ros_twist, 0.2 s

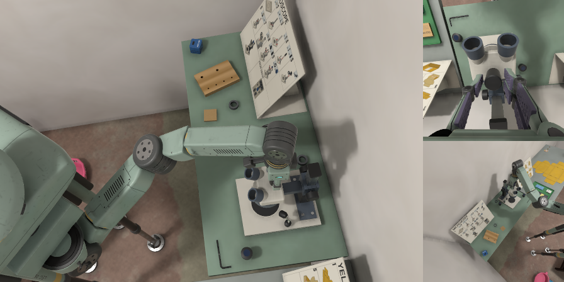R 608 464 282, 1 1 -100, -56 83 0, 42. Base. Camera 730 127 1295, -30 30 -90, 84 54 -10

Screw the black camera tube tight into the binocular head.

twist: {linear: {x: 0.002, y: 0.001, z: 0.000}, angular: {x: 0.00, y: 0.00, z: 1.23}}
gripper: {position: 0.042}
cmd_vel: {linear: {x: 0.000, y: 0.000}, angular: {z: 0.00}}
